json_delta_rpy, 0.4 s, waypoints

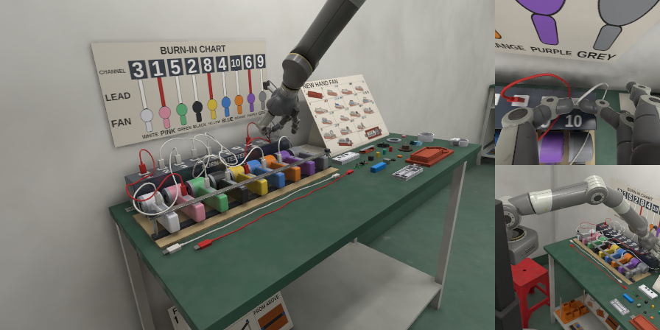R 721 -518 111, 50 -32 -81, -43 -90 9, 8, tips 0 -19 158, 30 95 176, 0 13 160, -30 94 176. Base. Camera 325 423 341, 45 -83 -33, -89 -45 -7

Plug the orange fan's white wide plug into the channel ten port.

{"arm": {"position": {"x": 1.0, "y": -0.5, "z": 2.1}, "rotation": {"roll": -0.1, "pitch": -0.1, "yaw": 0.0}, "grip": 0.00, "thumb": {"thumb_x": 0.0, "thumb_y": 10.9, "thumb_z": -5.8}, "index": {"index_x": 0.0, "index_y": -0.7, "index_z": -0.2}, "middle": {"middle_x": 0.0, "middle_y": -16.3, "middle_z": -8.6}, "ring": {"ring_x": 0.0, "ring_y": -1.0, "ring_z": 0.0}}}
